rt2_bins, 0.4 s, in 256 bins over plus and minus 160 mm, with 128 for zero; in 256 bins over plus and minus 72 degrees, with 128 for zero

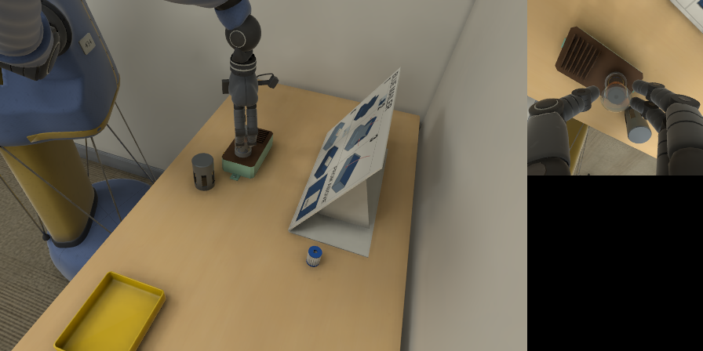R 584 -360 115, 0 0 -100, 6 -100 0, 50, tips 0 -36 176, 15 36 178, -15 36 178. Base. Camera 524 -1115 686, 12 71 -69, 99 -12 5

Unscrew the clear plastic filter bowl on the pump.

0 130 128 129 128 128 56 169 128 127 128 128 127 128 128 128 128 128 128 128
